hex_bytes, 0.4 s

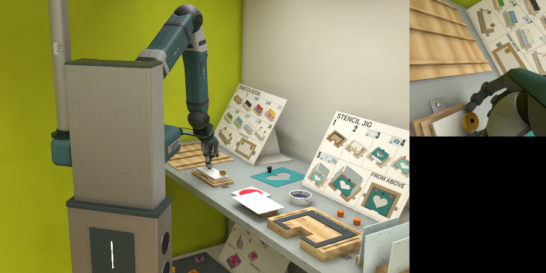R 21 643 1884, 0 100 0, 49 0 87, 12, tips 3 26 124, 26 63 125, 6 45 70. Base. Camera 683, 0 27 96, 100 0 0

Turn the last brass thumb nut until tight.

800800800800800800FFF88989F7E97A17587CD800800800800800800
